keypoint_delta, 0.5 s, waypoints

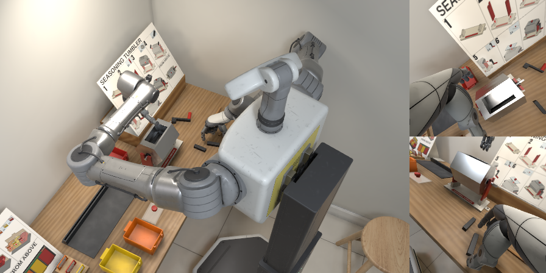R 34 1456 1089, -5 97 -24, -98 0 20, 49, tips 11 6 134, 16 95 136, 7 47 80, -11 44 71. L -241 1242 1001, 47 85 -24, 77 -52 -36, 104, tips 6 35 118, 25 -136 118, 6 -136 118, -11 -137 114. Base. Camera 1499, 0 80 60, 100 0 0

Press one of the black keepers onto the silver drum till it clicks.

R500525501504500499495500501t499500500i500500500m500500500r500500499 L500500500t500500500i500500499m500500500 B500500500
